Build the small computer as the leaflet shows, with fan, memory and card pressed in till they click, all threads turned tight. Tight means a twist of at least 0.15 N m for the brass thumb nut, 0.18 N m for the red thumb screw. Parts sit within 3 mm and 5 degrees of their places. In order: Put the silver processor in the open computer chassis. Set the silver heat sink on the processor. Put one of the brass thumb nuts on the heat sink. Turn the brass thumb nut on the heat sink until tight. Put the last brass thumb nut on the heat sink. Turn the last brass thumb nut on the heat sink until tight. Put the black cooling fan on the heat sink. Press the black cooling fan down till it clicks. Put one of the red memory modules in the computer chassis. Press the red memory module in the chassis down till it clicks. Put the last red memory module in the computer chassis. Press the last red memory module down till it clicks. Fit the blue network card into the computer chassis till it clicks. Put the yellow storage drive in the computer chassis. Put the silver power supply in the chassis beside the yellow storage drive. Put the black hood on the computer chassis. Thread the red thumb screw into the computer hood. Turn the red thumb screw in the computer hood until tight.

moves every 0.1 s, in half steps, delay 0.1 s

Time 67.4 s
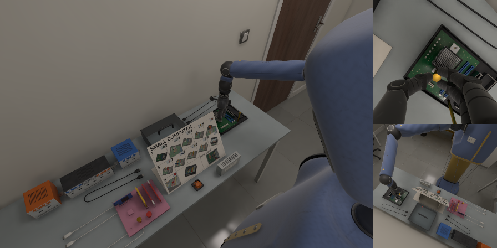C548 R551748490499600500534500594009t500484677i515515677m485516677e640627437

R500490497501496498500m500496498
R501488498500488500500t500503499i500499500m500498500
R501488498500470500500t500499500i500500499m500501500
R501488498500452500500t500498500i500502500m500502500e497486503
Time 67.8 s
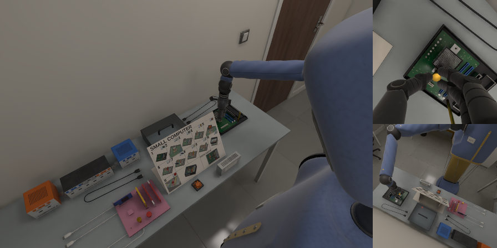C548 R551747490500600500528500596010t500483677i515516678m485516678e640627437

R503492497500430500500t500498500i500503500m500503500
R503494497500412500500t500496500i500504500m500504500
R503498497500404500500t500495499i500504500
R501496498500406500500i500503500m500503500
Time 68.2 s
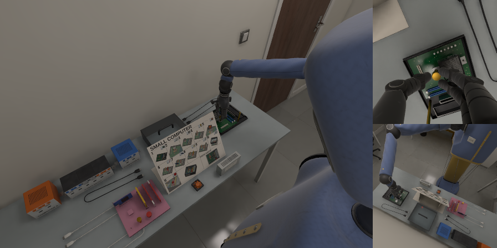C548 R552746490500600500472500596017t500480677i515519677m485519678e640624438

R501498498501406498500e489486507
R501496498501404498500t500499500i500502500
R500494500500406500500
R501496498500406500500
